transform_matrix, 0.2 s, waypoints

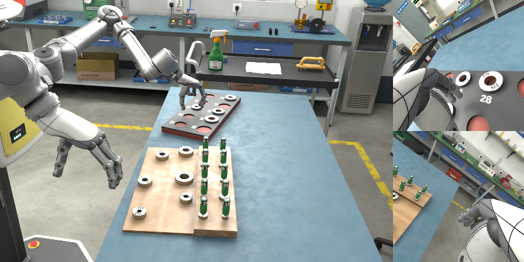R 494 -354 262, 0 0 -100, 100 0 0, 104, tips 9 -10 133, 25 112 135, 7 113 135, -11 113 131. L 582 471 70, 4 1 -100, -81 -58 -4, 63, tips 12 -11 134, 26 -90 136, 7 -91 135, -11 -45 67. Base. Camera 795 -953 694, -12 88 -46, 99 15 3
right matrix: 0.000 1.000 -0.003 0.494 1.000 0.000 0.000 -0.354 0.000 -0.003 -1.000 0.262; gripper: 0.104; thumb: 0.009 -0.010 0.133; index: 0.025 0.112 0.135; middle: 0.007 0.113 0.135; ring: -0.011 0.113 0.131
left matrix: 0.584 -0.811 0.040 0.582 -0.811 -0.584 0.011 0.471 0.015 -0.039 -0.999 0.070; gripper: 0.063; thumb: 0.012 -0.011 0.134; index: 0.026 -0.090 0.136; middle: 0.007 -0.091 0.135; ring: -0.011 -0.045 0.067
base: 0.000 0.000 0.000

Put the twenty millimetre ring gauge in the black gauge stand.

right matrix: 0.000 1.000 -0.004 0.495 1.000 0.000 0.001 -0.354 0.001 -0.004 -1.000 0.262
left matrix: 0.579 -0.815 0.032 0.575 -0.816 -0.578 0.015 0.417 0.006 -0.034 -0.999 0.072; gripper: 0.065; thumb: 0.012 -0.010 0.134; index: 0.026 -0.091 0.136; middle: 0.007 -0.092 0.135; ring: -0.011 -0.044 0.070
